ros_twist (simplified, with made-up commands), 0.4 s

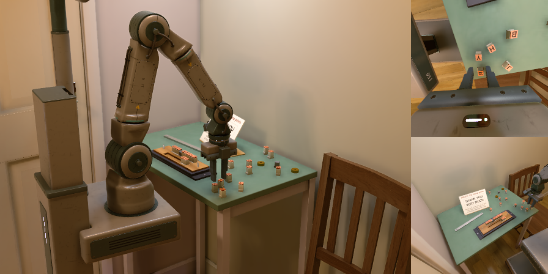R 363 -11 66, 0 1 -100, 100 4 0, 28. Base. Camera -496 -1549 843, 44 83 -34, 88 -47 0

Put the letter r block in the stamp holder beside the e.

twist: {linear: {x: 0.004, y: -0.049, z: -0.014}, angular: {x: 0.01, y: 0.00, z: -0.01}}
gripper: {position: 0.028}
cmd_vel: {linear: {x: 0.000, y: 0.000}, angular: {z: 0.000}}
